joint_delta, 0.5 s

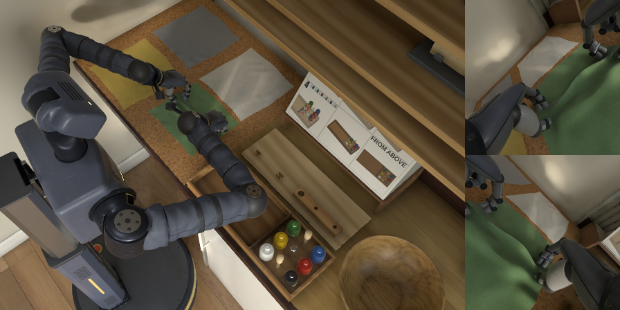R joints 77 15 -92 110 -142 82 -99, 479 63 16, 3 1 -100, 96 29 3, 15, tips 15 33 123, 23 62 125, 6 62 125, -10 40 62, -21 39 56. L joints 52 71 -67 133 38 -68 64, 457 254 15, 4 0 -100, -100 6 -4, 21, tips 15 -29 124, 24 -65 125, 6 -65 125, -10 -40 64, -22 -40 57. Torso joints 701. Base. Camera 67 -691 1332, 27 42 -87, 84 -55 0

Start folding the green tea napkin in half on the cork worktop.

R501499502495509499495504t499497501i500503501m500502500r500500504l500500503 L502497500498505495496490t501490498i499505499m500504499r500500500l501500500 B500500500
